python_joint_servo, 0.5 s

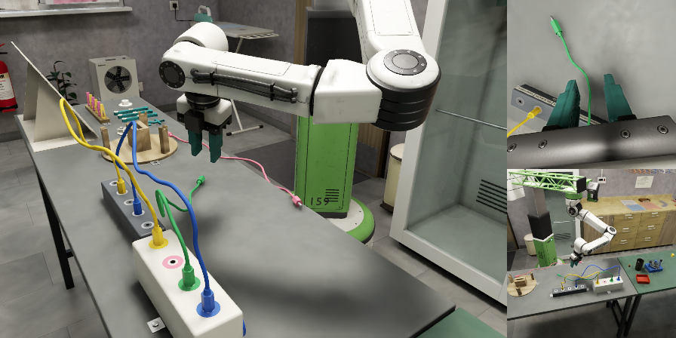R joints -7 65 95 115 -79 -88 -86, 480 -313 966, -27 -6 -96, 36 92 -16, 34. Torso joints 509. Base. Camera 1255 -166 1300, -90 -6 -43, -6 100 0
arm.servo_j([-0.121, 1.133, 1.664, 2.005, -1.370, -1.529, -1.499])
arm.gripper.move(0.034)
torso.move(0.509)
base.move(0.000, 0.000, 0.000)

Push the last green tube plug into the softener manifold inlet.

arm.servo_j([0.039, 0.924, 1.691, 1.822, -1.463, -1.484, -1.648])
